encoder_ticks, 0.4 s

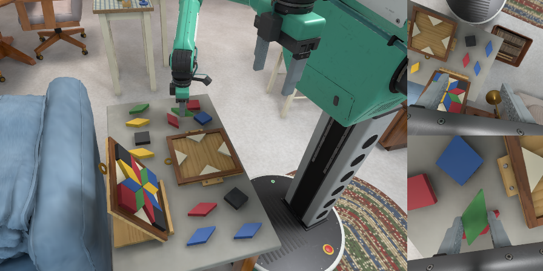R joints 84 74 -119 128 -116 65 -98, 393 -360 64, 1 -1 -100, 37 93 -1, 37. L joints 117 33 -82 123 -59 95 -86, 392 78 464, 0 -1 -100, 0 100 -1, 79. Torso joints 657. Camera 712 411 724, -35 -63 -69, -90 44 5
3001,2896,698,3502,728,2783,933,37,3379,2418,1121,3450,1373,3133,1069,79,657

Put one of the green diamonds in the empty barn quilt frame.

2954,2801,734,3540,694,2816,1457,32,3378,2418,1121,3450,1373,3133,1070,79,657
